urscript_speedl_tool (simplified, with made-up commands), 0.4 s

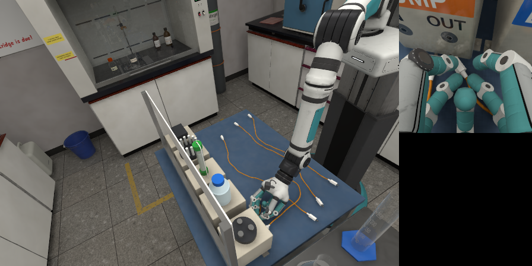R 92 760 365, -62 61 -49, 2 64 77, 23, tips 0 -28 146, 27 -9 147, 7 8 147, 12 -17 93, -10 -5 148. Base. Camera 775, -12 66 75, 98 18 0

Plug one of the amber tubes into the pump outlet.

speedl(in_tool([0.018, -0.028, -0.037, 0.00, 0.00, 0.00]), a=5)
rq_move(224)
set_thumb([0.000, 0.000, 0.000])
set_index([0.000, 0.000, 0.000])
set_middle([0.007, 0.002, 0.003])
set_ring([0.000, 0.000, 0.000])
set_little([0.000, 0.000, 0.000])
set_base([0.000, 0.000, 0.000])
